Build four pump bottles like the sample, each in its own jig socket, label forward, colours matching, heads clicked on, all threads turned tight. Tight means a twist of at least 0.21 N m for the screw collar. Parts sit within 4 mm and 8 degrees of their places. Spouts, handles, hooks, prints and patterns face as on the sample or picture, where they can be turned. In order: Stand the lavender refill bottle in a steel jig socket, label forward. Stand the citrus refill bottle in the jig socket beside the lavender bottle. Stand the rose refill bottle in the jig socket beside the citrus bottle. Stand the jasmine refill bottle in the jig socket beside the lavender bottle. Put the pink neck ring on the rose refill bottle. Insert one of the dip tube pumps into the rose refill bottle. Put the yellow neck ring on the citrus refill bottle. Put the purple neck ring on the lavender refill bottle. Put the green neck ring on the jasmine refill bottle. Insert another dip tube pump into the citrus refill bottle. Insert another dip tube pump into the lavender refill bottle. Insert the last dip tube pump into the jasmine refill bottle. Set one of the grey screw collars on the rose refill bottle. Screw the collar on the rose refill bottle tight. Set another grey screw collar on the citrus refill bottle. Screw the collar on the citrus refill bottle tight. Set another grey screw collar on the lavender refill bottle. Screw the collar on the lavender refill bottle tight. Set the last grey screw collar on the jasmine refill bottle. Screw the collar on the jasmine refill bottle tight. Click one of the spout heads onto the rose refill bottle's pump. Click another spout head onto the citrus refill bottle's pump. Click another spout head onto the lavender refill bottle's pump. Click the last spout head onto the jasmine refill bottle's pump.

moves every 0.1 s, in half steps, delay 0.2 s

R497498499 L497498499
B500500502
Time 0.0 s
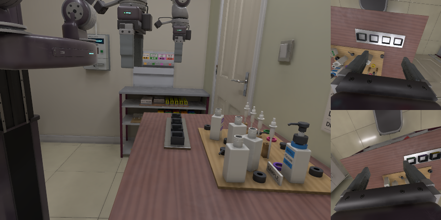C514 R478504386500600500509500600094e439389376 L513502468500600500510500599094e463395465

B500499506
B499498512
B499498519
B498497526
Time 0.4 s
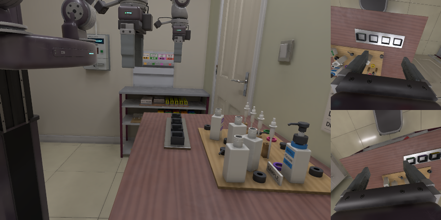C514 R478504387500600500507500600094e440389376 L512502470499600500508500600094e462395466

B498496532
B498495538
B498495543
B497494549
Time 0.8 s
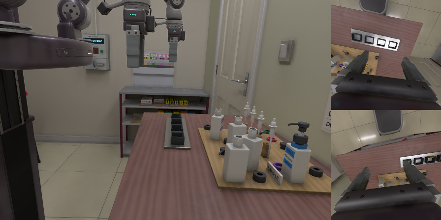C514 R480504394500600500496500600094e442389379 L504502480499600500497500600094e456395470

B497493554
B497492559
B497492564
B496492567
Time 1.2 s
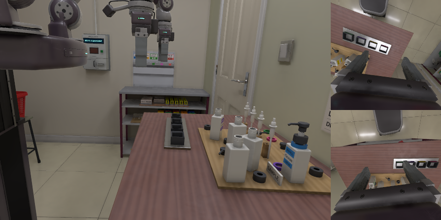C514 R481504404500600500482500598094e447389384 L492502492499600500483500599094e445395476

B496491570
B496490574
B496490578
B496490580
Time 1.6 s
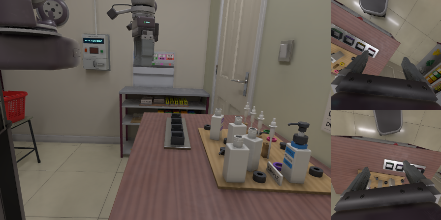C514 R480504418500600500462500592094e451389391 L473502507500600500463500593094e430395481

B496490583
B496489584
B496489585
B496489585
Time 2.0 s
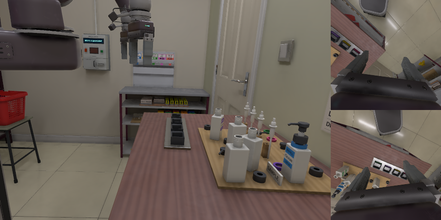C514 R476504434500600500440500580094e453389401 L446502519500600500441500581094e411395483

B495489586
B495489585
B496490584
B496490582
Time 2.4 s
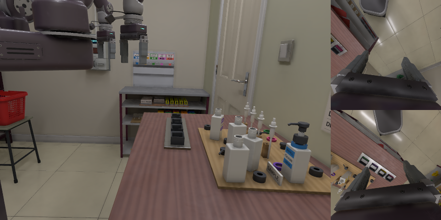C514 R467504449500600499422500562094e453389411 L416502523500600500422500563094e391395480

B496490580
B496490578
B496490575
B496491573
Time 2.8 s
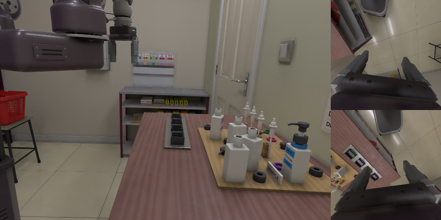C514 R453504462500600499408500539094e451389421 L385502520500600499408500539094e374395472

B497491568
B497492564
B497493560
B497493556
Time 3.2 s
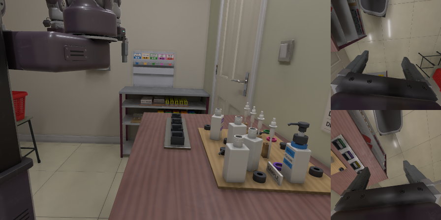C514 R441504468500600500402500519094e447389428 L363502511500600499402500520094e362395463

B497493551
B497494545
B498495539
B498496533
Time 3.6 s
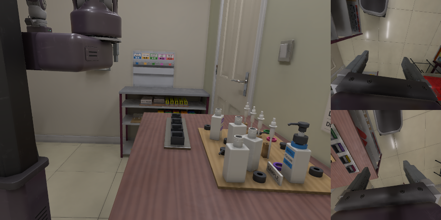C514 R432504472500600500400500504094e444389433 L348502502500600499400500505094e354395454

B498497527
B499498521
B499498515
B500499509
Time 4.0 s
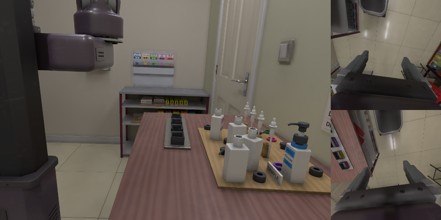C514 R427504473500600500400500497094e441389436 L341502498500600499400500498094e350395449

hold
hold
hold
hold
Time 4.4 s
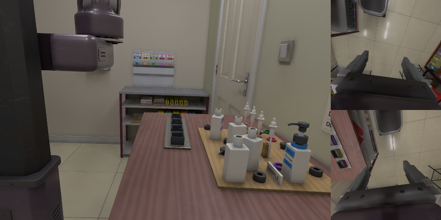C514 R426504473500600500400500496094e441389436 L340502497500600499400500497094e349395448

hold
B500497499
B500486495
B499473490
B499465487
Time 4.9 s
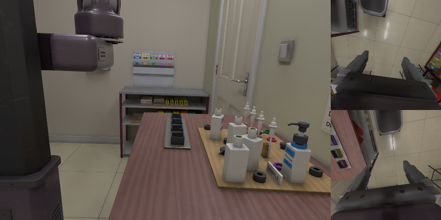C514 R427503473501600500400501496094e443389436 L341502497501600499400500497094e352395448

B499469488
B500483493
hold
hold
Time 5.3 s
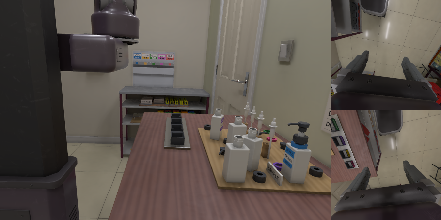C514 R447504472499600500400499500094e457389435 L361501499499600499400499500094e366395450

hold
hold
hold
hold
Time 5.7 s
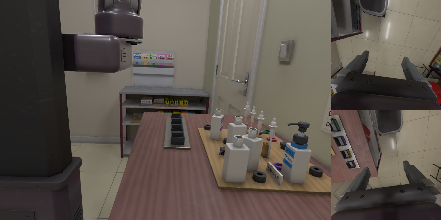C514 R441503473501600500400501499094e456389435 L356502499501600499400501500094e365395450

hold
hold
hold
hold
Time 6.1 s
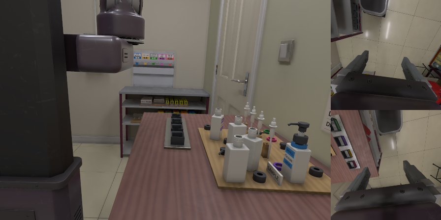C514 R444504473500600500400500499094e457389435 L358501499500600499400500500094e365395450

R501506497e500508500 L501506497e500508500
R503522497e500522500 L504520499e500522500
R504534499e500536500 L504532499e500536500
R502532499e502536499 L501532497e502536499
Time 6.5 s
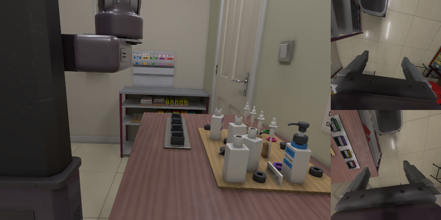C514 R443506472500600500400500499094e456391435 L358504499500600499400500500094e365398450

R499522498e502524499 L499522498e499524498
hold
hold
hold
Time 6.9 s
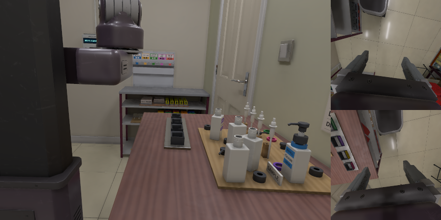C514 R443511473500600500400500499094e456396435 L358509499500600499400500500094e365403450

hold
hold
R524498490500504500460
R551498482500506500460 L501498497
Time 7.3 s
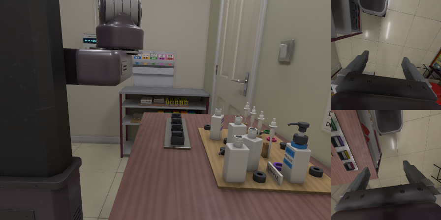C514 R444511472500600500400500500091e456396435 L358509499500600499400500500094e365403450

R581506472500510500477
R604516464500514500500
R617522459502514499500
R621524458501514497500
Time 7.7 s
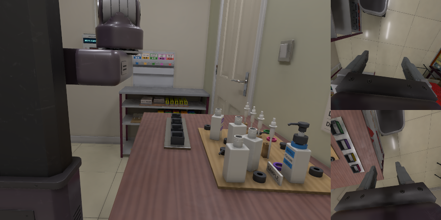C514 R459513468499600499400499507053e464395433 L358509499500600499400500500094e365403450

R619524458499516498500
R619526458499516498500
R619528458500516496500
R619528458500516496500
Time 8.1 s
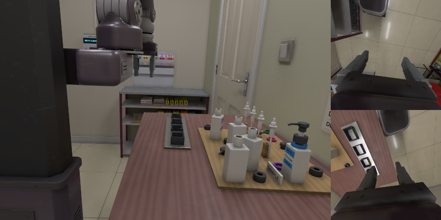C514 R484518459498600500402498518053e477397433 L358509499500600499400500500094e365403450

R618530457499516496500
R618530457499514496500
R618530457499514496500
R618532457499516496500
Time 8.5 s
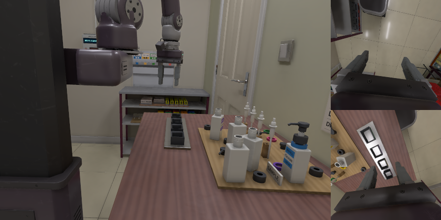C514 R512526450498600500405498530053e494402433 L358509499500600499400500500094e365403450

R619532458500516496500
R615532460500516496500
R607532461499514498500
R597530463499512498500
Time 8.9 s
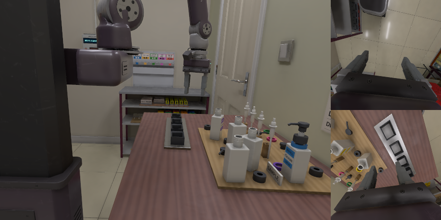C514 R537533443498600500409498541053e511410429 L358509499500600499400500500094e365403450

R573526473499510496500
R549518482499506496500
R524510490
R505502496499502498500
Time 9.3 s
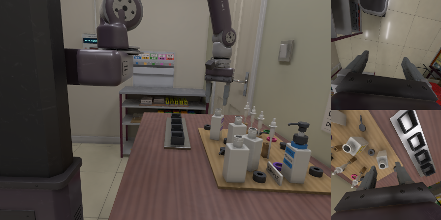C514 R551539438499600500411499546053e522418426 L358509499500600499400500500094e365403450

hold
hold
hold
hold
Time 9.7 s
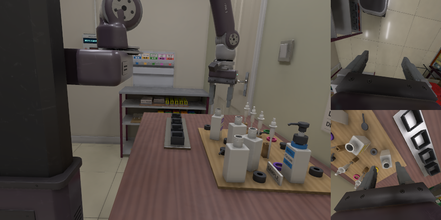C514 R551539438499600500412499547053e523419426 L358509499500600499400500500094e365403450

R499496496
hold
R499496496
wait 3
R496518500
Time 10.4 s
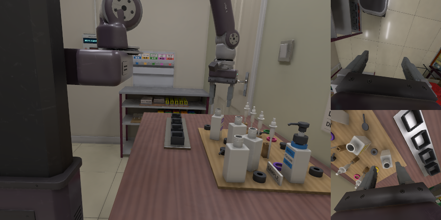C514 R551538438499600500412499547053e522419426 L358509499500600499400500500094e365403450

R496538500502500499500
R496550501
R497552499
R497546499
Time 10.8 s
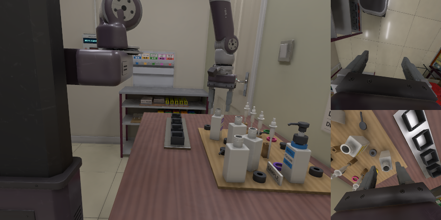C514 R551546438499600500412499547053e526424427 L358509499500600499400500500094e365403450

R497534499
R497520499
R497508497
R499502496
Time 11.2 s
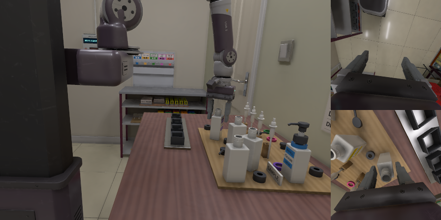C514 R551554438499600500412499547053e529431428 L358509499500600499400500500094e365403450

hold
hold
R497498499500500500478
hold
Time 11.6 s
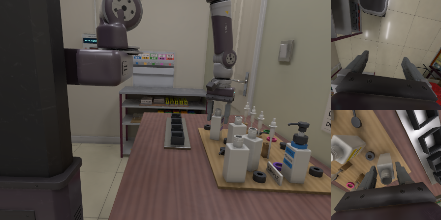C514 R551555438499600500412499547048e529431428 L358509499500600499400500500094e365403450

hold
hold
R499498498500500500494
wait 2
R497482499499508498500
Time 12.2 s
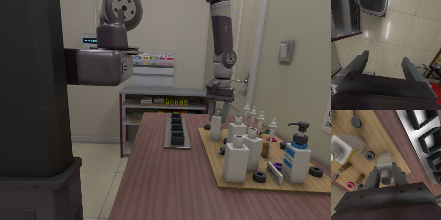C514 R551555438499600500412499547037e529431429 L358509499500600499400500500094e365403450

R496464500500520500500
R486458502500546500500
R475460503500570500500
R467468505500580500500
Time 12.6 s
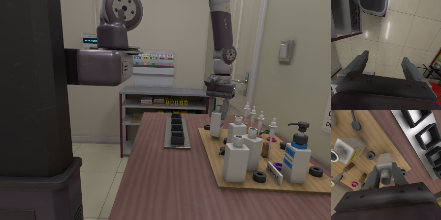C514 R550549438500600500422500562036e526426428 L358509499500600499400500500094e365403450

R460474508501584502500
R456478509501586502500
R454482510501586502500
R454486510500586500500
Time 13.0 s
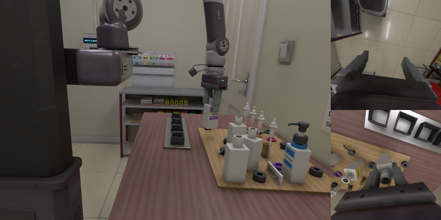C514 R542543440500600500473500596036e521420429 L358509499500600499400500500094e365403450

R454490510500584500500
R452492511500584500500
R452494511501586502500
R452496511501586502500
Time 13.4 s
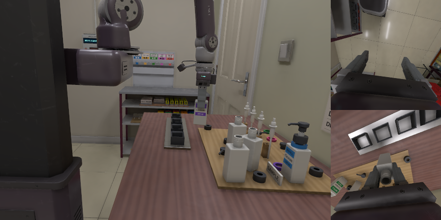C514 R532541443500600500535500594036e515416432 L358509499500600499400500500094e365403450

R452496509500586500500
R452498509500584500500
R452500511500584500500e486496525 Le500502500
R457504511501580502500e489498526
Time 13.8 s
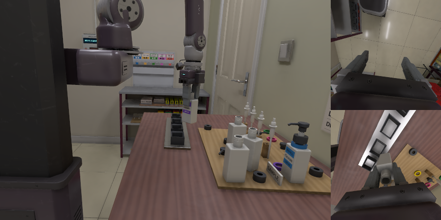C514 R521541445500600500588500547036e510415436 L358509499500600499400500500094e365403450

R463506509500572500500e487504520
R472506505500554500500e482506509 Le501500502
R482504503500536500500e488508503
R492502501502518499500e496506500
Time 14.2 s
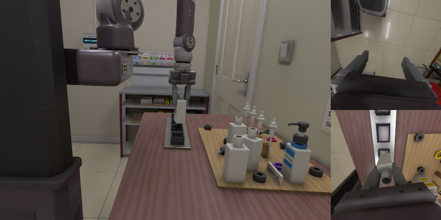C514 R514542447499600499600501505036e508415441 L358509499500600499400500500094e365403450

Re499502498
hold
hold
hold
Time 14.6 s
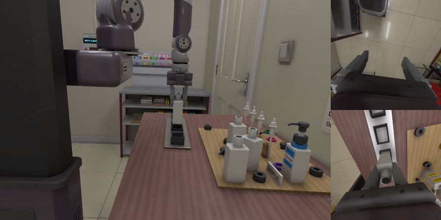C514 R513543447500600500600500497036e507416440 L358509499500600499400500500094e365403450

R499508496
R499518496
R500522496
R499522496
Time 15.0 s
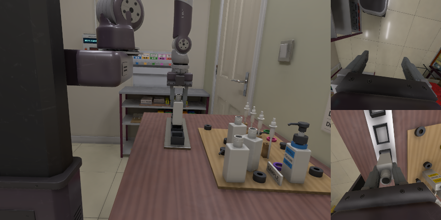C514 R513545447500600500600500497036e507418440 L358509499500600499400500500094e365403450

R499524498
R499528498
R499526498
R499520498
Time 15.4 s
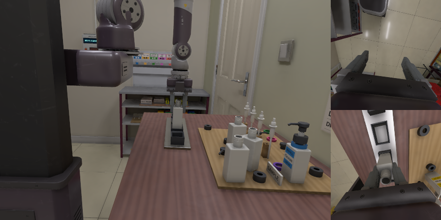C514 R513551447500600500600500497037e507424440 L358509499500600499400500500094e365403450

R499512498
R499506498
hold
hold
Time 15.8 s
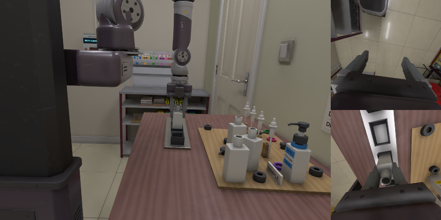C514 R513554447500600500600500497037e507427440 L358509499500600499400500500094e365403450

R499500498500500500517
hold
hold
hold
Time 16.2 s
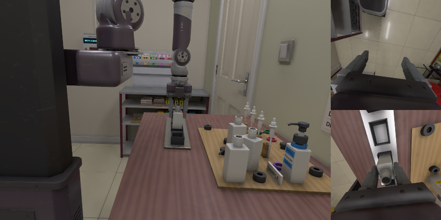C514 R513554447500600500600500497054e507428441 L358509499500600499400500500094e365403450

R499494498
R499474498
R499452498
R502438495
R509430490500498500500
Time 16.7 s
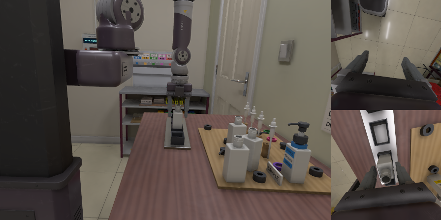C514 R513551447500600500600500497054e507422440 L358509499500600499400500500094e365403450

R516442485500496500500
R522464480501496502500
R527478476501496502500
R527482476498496501500
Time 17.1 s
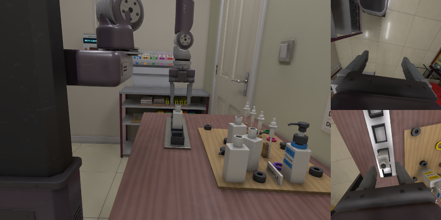C514 R516538445500600500600500498054e509411437 L358509499500600499400500500094e365403450

R526480474
R535482469497496499500
R563484449497494499500
R592490428499492498511
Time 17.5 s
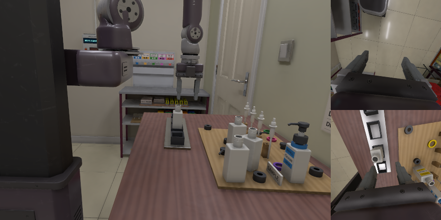C514 R523533441499600501600501501054e512407431 L358509499500600499400500500094e365403450

R607500418499490498500
R609508417497488499500
R600516423497490499500
R589522432499492498500
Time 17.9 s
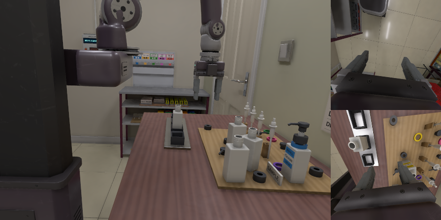C514 R545533424499600500600501509065e522410418 L358509499500600499400500500094e365403450

R566522450499492498500 L497500499
R541518468
R517510484
hold
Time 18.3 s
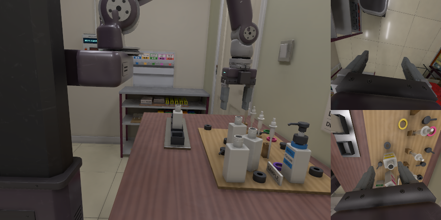C514 R560538413499600500599501514065e530418410 L358509499500600499400500500094e365403450

hold
R498498501
hold
hold
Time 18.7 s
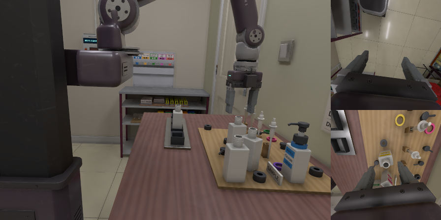C514 R561538413500600500599500514065e530418410 L358509499500600499400500500094e365403450

R499510498
R497530499
R498546501
R500554500
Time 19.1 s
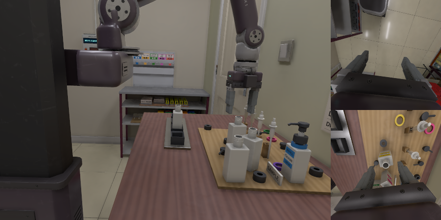C514 R561542413500600500599500514065e532421410 L358509499500600499400500500094e365403450

R499550498
R497540499
R497526499
R497512499
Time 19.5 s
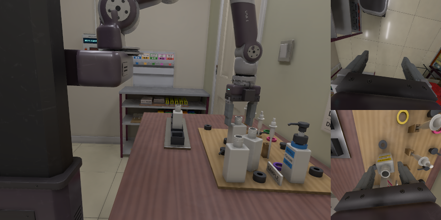C514 R561553413499600500599501514065e537430410 L358509499500600499400500500094e365403450

hold
hold
R499498498500498500478
hold
